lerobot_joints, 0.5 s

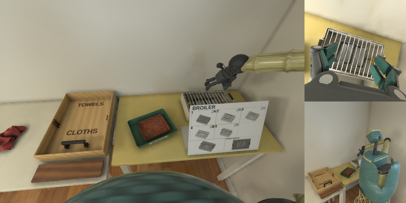R joints 141 59 22 113 86 44 48, 734 -441 228, 40 0 -92, 0 -100 0, 100. Torso joints 779. Base. Head -4 47. Camera 130 -7 767, 68 -5 -73, -7 -100 0
{"j1.pos": 140.6, "j2.pos": 59.0, "j3.pos": 21.5, "j4.pos": 113.2, "j5.pos": 85.5, "j6.pos": 43.6, "j7.pos": 47.6, "grip.pos": 89, "t1.pos": 778.9, "forward.pos": 0.0, "left.pos": 0.0, "turn_left.pos": 0.0, "pan.pos": -3.9, "tilt.pos": 47.0}

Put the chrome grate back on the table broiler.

{"done": true}
